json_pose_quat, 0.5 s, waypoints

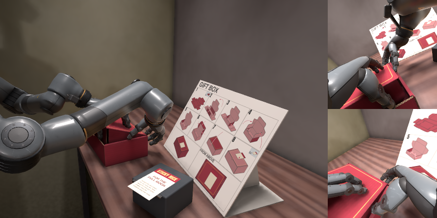R 652 -116 81, -43 56 -71, 90 34 -28, 73, tips 17 2 124, 28 91 125, 6 91 125, -17 91 121. L 569 -78 107, 22 -19 -96, -98 -4 -22, 89, tips 17 6 124, 28 -99 125, 6 -100 125, -17 -100 121. Base. Camera 336 -851 429, 47 83 -29, 87 -49 2
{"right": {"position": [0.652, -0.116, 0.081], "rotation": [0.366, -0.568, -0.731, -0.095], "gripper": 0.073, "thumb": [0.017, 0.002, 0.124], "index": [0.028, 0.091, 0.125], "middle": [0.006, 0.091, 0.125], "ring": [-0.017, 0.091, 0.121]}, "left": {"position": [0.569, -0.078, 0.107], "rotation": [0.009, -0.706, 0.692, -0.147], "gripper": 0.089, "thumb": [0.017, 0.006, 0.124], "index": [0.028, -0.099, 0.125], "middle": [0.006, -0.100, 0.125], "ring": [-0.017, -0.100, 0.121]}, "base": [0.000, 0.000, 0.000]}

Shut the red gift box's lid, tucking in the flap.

{"right": {"position": [0.651, -0.115, 0.075], "rotation": [0.366, -0.567, -0.731, -0.104], "gripper": 0.069, "thumb": [0.014, 0.005, 0.123], "index": [0.027, 0.090, 0.125]}, "left": {"position": [0.523, -0.065, 0.119], "rotation": [0.032, -0.709, 0.692, -0.132], "gripper": 0.087, "thumb": [0.017, 0.005, 0.124], "index": [0.028, -0.099, 0.124], "middle": [0.006, -0.099, 0.125], "ring": [-0.017, -0.099, 0.121]}}
